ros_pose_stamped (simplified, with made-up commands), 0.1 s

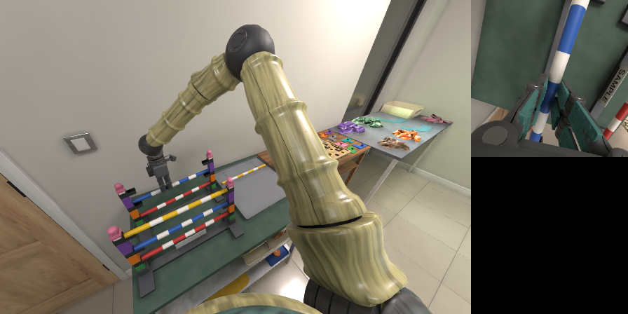R 757 -30 198, 0 0 -100, -99 -10 0, 17. Base. Camera 127 -45 744, 71 -42 -57, -51 -86 0
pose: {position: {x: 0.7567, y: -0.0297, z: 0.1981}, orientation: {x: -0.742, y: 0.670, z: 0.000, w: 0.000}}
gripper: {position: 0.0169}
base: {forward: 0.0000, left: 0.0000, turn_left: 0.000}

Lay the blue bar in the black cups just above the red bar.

pose: {position: {x: 0.7506, y: -0.0309, z: 0.1939}, orientation: {x: -0.743, y: 0.670, z: 0.000, w: 0.000}}
gripper: {position: 0.0102}
base: {forward: 0.0001, left: 0.0000, turn_left: 0.000}
